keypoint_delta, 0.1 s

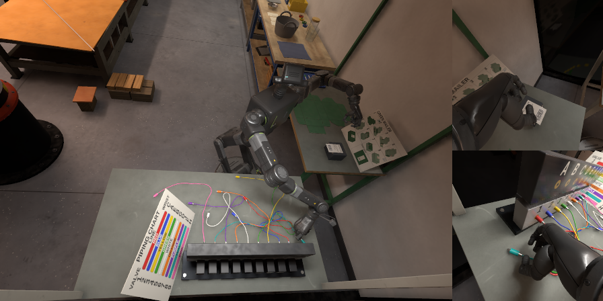R 617 1170 263, 19 93 -30, -84 0 -54, 14, tips 17 27 106, 17 67 108, 6 43 74, -10 40 66, -22 39 60. L 946 893 907, -22 93 -28, -78 1 63, 14, tips 17 -27 106, 17 -68 108, 6 -44 74, -10 -41 66, -21 -39 60. Base. Camera 2057, 12 81 57, 99 -15 0

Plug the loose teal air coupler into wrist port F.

R508519485506500502498500498t500500500i500500500m500500500r500500500l500500500 L500500500497500502504500497t500500500i500500500m500500500r500500499l500500499 B500500500
